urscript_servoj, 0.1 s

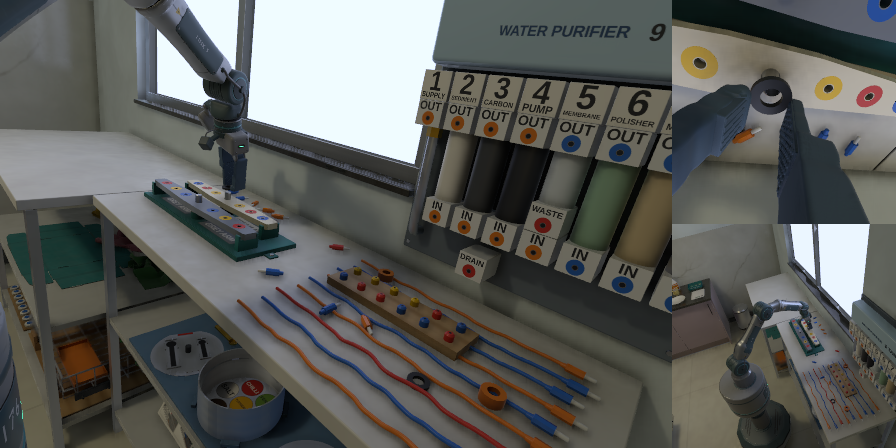R joints -41 41 80 7 42 21, 554 478 935, 15 24 -96, -28 94 19, 28. Torso joints 134. Base. Camera 292 -493 1197, 50 80 -33, 87 -48 15
servoj([-0.7121, 0.7226, 1.4015, 0.1206, 0.7412, 0.3665])
rq_move(177)
set_torso([0.134])
set_base([0.000, 0.000, 0.0000])

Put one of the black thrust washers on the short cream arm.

servoj([-0.7129, 0.7341, 1.4053, 0.1234, 0.7261, 0.3640])
rq_move(185)
